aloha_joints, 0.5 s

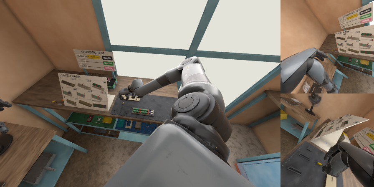R joints 44 76 -86 98 46 -7 34, 563 -306 929, 7 6 -100, 85 51 9, 17, tips 17 30 124, 25 64 124, 6 64 124, -13 41 66. L joints 47 64 -28 131 57 -96 61, 538 176 1288, 0 0 -100, -100 0 0, 96, tips 17 13 122, 29 -106 123, 6 -107 125, -18 -107 121. Torso joints 828. Base. Head -44 49. Camera 106 -55 1580, 47 -46 -75, -70 -72 0
[0.826, 1.121, -0.490, 2.287, 0.995, -1.682, 1.071, 1.00, 0.017, 0.013, 0.122, 0.029, -0.106, 0.123, 0.006, -0.107, 0.125, -0.018, -0.107, 0.121, 0.767, 1.329, -1.500, 1.705, 0.799, -0.116, 0.593, 0.18, 0.017, 0.030, 0.124, 0.025, 0.064, 0.124, 0.006, 0.064, 0.124, -0.013, 0.041, 0.066, 0.828, 0.000, 0.000, 0.000, -0.774, 0.854]

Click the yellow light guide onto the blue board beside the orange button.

[0.826, 1.122, -0.489, 2.290, 0.996, -1.684, 1.073, 1.00, 0.017, 0.013, 0.122, 0.029, -0.106, 0.123, 0.006, -0.107, 0.125, -0.018, -0.107, 0.121, 1.055, 1.228, -1.888, 1.568, 0.974, 0.090, 0.484, 0.19, 0.017, 0.030, 0.124, 0.025, 0.064, 0.124, 0.006, 0.063, 0.125, -0.013, 0.041, 0.066, 0.828, 0.000, 0.000, 0.000, -0.773, 0.854]
